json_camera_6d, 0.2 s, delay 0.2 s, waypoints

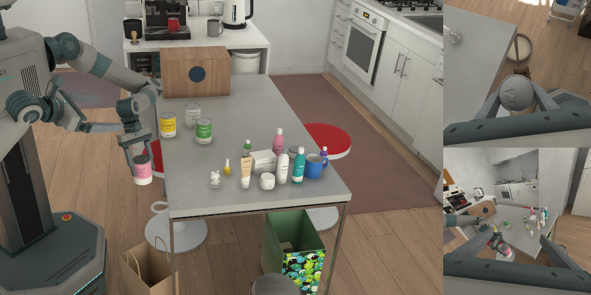R -347 -104 1283, 56 -2 83, 65 64 -42, 128. L -318 90 1734, 19 94 27, -77 31 -55, 73. Camera 1767, 3 -85 -53
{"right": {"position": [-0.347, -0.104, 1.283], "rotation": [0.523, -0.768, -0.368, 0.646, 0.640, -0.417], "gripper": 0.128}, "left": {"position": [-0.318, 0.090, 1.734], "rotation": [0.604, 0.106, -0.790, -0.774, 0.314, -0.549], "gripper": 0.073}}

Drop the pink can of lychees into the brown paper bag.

{"right": {"position": [-0.347, -0.104, 1.284], "rotation": [0.522, -0.769, -0.369, 0.646, 0.639, -0.417], "gripper": 0.128}, "left": {"position": [-0.343, 0.189, 1.782], "rotation": [0.610, 0.103, -0.786, -0.770, 0.314, -0.556], "gripper": 0.063}}
